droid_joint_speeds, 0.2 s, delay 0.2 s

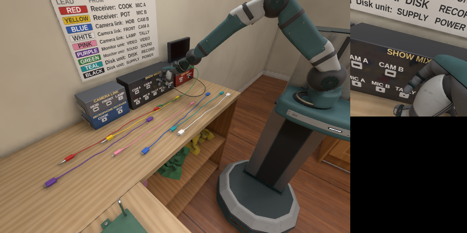R joints 71 41 94 -4 40, 316 -644 115, 46 -15 -87, -20 -98 6, 13, tips 15 27 124, 16 66 125, 6 44 74. Torso joints 650. Base. Camera 880 -37 540, -59 -53 -62, -67 75 0

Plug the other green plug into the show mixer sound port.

[-0.01, 0.20, -0.08, -0.11, 0.16, 0.87, 0.000, 0.000, 0.000, 0.000, 0.000, 0.000, 0.000, 0.000, 0.000, 0.000, 0.000, 0.000, 0.00]
